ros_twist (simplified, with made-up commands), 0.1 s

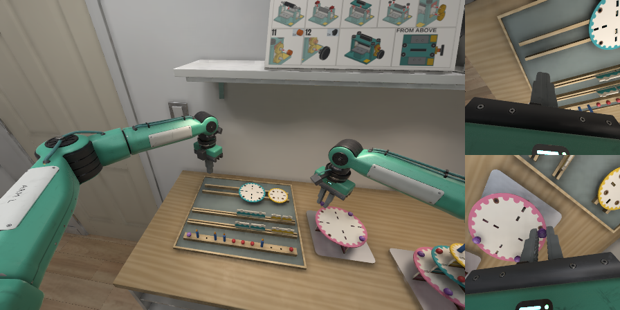R 622 -239 121, 2 2 -100, 71 71 3, 14. L 704 196 149, -1 -1 -100, -46 -89 1, 0. Base. Camera 144 12 610, 82 13 -55, 15 -99 0

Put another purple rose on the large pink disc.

right_twist: {linear: {x: 0.009, y: -0.016, z: -0.051}, angular: {x: 0.00, y: 0.00, z: 0.00}}
right_gripper: {position: 0.009}
left_twist: {linear: {x: 0.000, y: 0.000, z: 0.000}, angular: {x: 0.00, y: 0.00, z: 0.00}}
left_gripper: {position: 0.001}
cmd_vel: {linear: {x: 0.000, y: 0.000}, angular: {z: 0.00}}
